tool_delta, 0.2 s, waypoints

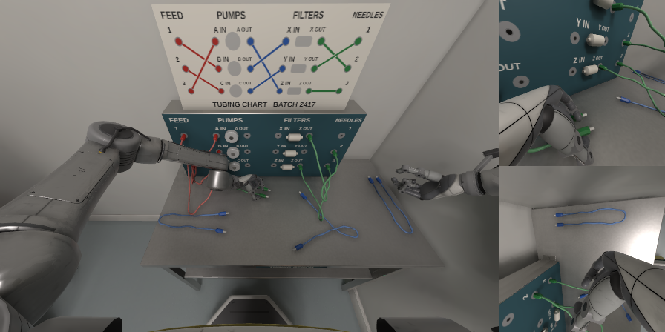R 497 433 372, -74 20 64, 26 97 -1, 16, tips 16 28 122, 18 74 124, 7 47 80, -11 43 71. L 53 650 445, 59 76 -27, -42 0 -91, 17, tips 16 -28 122, 17 -74 124, 7 -47 80, -11 -43 71. Base. Head 0 46. Camera 685, 0 72 69, 100 0 0

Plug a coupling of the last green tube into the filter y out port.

R500500500500500500501t499500500i500500500m500500500r500500499 L497502517498500502499t499500500i500500500m500500500r499500500 B500500500
